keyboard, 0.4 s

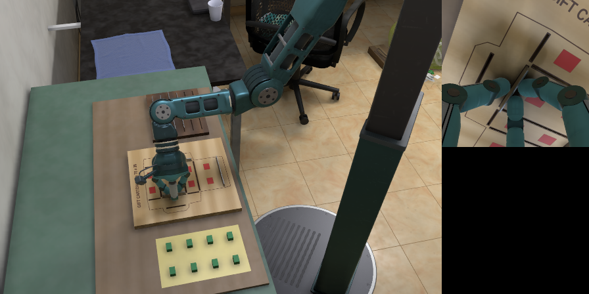R -134 977 788, 0 100 0, -20 0 98, 11, tips 0 -16 151, 11 6 151, -11 7 151. Base. Camera 1016, 0 71 70, 100 0 0

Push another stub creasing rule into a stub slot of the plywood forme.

> r22 w12 e6 x9 thumb 0 5 -2 index -5 -3 -3 middle 3 -2 -1
